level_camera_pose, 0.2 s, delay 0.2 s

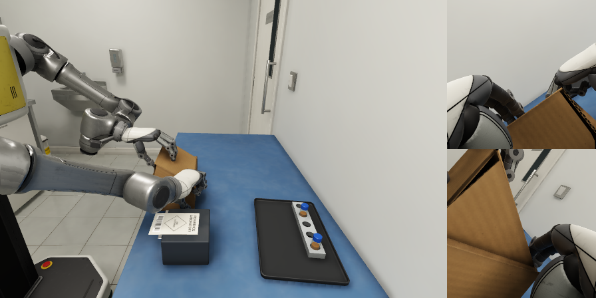R -76 426 606, 21 88 42, 42 -47 78, 65, tips 12 10 134, 26 92 135, 7 91 135, -11 44 72. L -183 348 684, 50 86 4, -86 51 -6, 51, tips 13 -18 134, 25 -85 136, 7 -84 135, -11 -84 131. Base. Camera 480, 2 40 92, 100 -4 0
R481607402521588542542453578065t500500500i500500500m500500500r500500500 L454587421550586504414551494051t500500500i500500500m500500500r500500500 B500500500

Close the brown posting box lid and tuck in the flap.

L454588421552585504415552494048t500497500i500501500m499501500
